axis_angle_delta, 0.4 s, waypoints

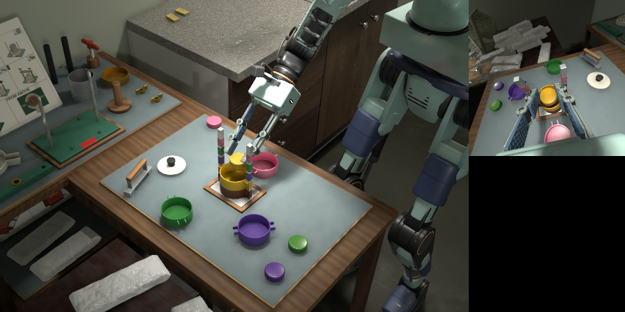R 534 -116 126, 77 13 -63, 16 -99 0, 38. Base. Camera 1164 635 955, -48 -59 -65, -78 63 0

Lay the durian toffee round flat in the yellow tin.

position: 0.7 0.1 -1.6; rotation: -0.08 -0.16 0.98 0.4; gripper: 3.5
